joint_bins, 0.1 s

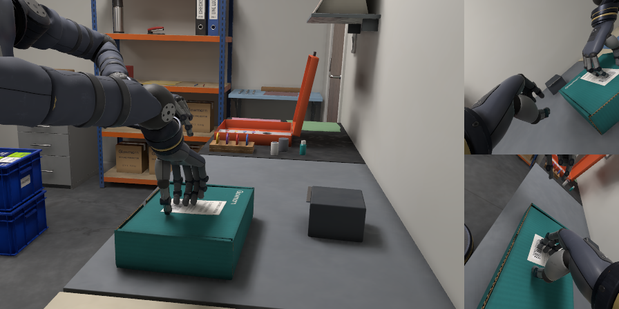R joints 74 33 -92 95 85 -46 -20, 504 -23 83, 2 -3 -100, 19 98 -3, 40, tips 15 19 124, 24 75 125, 4 74 125, -13 75 122, -27 77 110. L joints 40 77 -75 138 -21 -43 92, 463 208 167, 54 -18 -82, -78 26 -57, 13, tips 15 -29 125, 15 -69 127, 6 -43 74, -10 -40 66, -21 -39 60. Torso joints 720. Base. Camera 708 -821 386, -12 96 -24, 99 13 3

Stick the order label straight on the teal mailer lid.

128 126 129 123 131 127 124 107 128 128 128 128 128 128 128 128 128 128 128 128 128 128 128 128 128 128 128 128 128 128 33 128 128 128 128 128 128 128 128 128 128 128 128 128 128 128 128 128 128 128
